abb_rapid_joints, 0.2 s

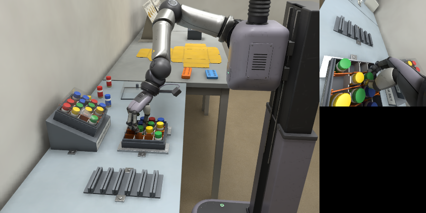R joints 109 7 62 108 -120 -42 76, 413 167 56, 0 0 -100, 71 71 0, 17, tips 12 24 105, 20 53 106, 5 54 106, -9 36 47. Torso joints 720. Base. Camera 264 992 533, 9 -90 -43, -100 -10 0
MoveAbsJ [109.2,7.0,61.6,108.3,-120.2,-42.1,75.9], vmax, fine, tool0;
g_MoveTo 16.6;
Set_thumb [12.5,24.4,104.8];
Set_index [20.1,52.9,105.5];
Set_middle [5.2,54.2,105.8];
Set_ring [-8.8,36.1,47.0];
Set_torso [719.7];
Set_base [0.0,0.0,0.0];

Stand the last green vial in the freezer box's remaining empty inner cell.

MoveAbsJ [109.2,7.0,61.5,108.3,-120.1,-42.1,75.9], vmax, fine, tool0;
g_MoveTo 18.3;
Set_thumb [12.5,22.8,104.8];
Set_index [20.1,54.4,105.5];
Set_middle [5.3,55.8,105.8];
